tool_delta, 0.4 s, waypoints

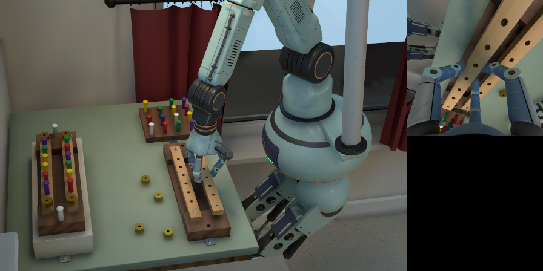R 56 1091 1324, 1 100 0, -98 1 -21, 32, tips 0 -28 147, 19 11 145, -19 11 145. Base. Camera 1155, 3 59 81, 100 -5 0

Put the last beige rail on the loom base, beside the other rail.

R500500510500500500485t500509497i499495499m501495499 B500500500
